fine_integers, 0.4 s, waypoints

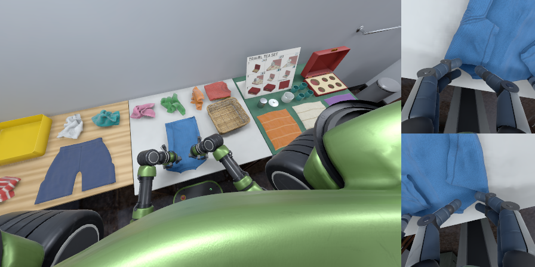R 321 -69 844, 0 0 -100, -22 -98 0, 24, tips 0 -21 146, 12 20 147, -12 20 146. L 323 89 844, 1 0 -100, 13 -99 0, 24, tips 0 21 146, 12 -20 147, -12 -20 147. Base. Camera 90 -17 1658, 42 -12 -90, -27 -96 0
32103,-6943,84400,-31216,3409,-62,2408,0,-2116,14570,1151,2005,14664,-1152,1998,14650,32285,8899,84415,31325,2036,82,2382,0,2120,14577,1151,-1955,14673,-1151,-1990,14690,0,0,0

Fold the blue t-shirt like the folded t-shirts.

34383,-8700,86259,-31345,2773,-11,2374,0,-2178,14553,1152,1957,14688,-1152,2061,14715,34457,10420,86249,31273,2679,9,2409,0,2081,14615,1151,-1959,14737,-1151,-2048,14707,1,-3,0
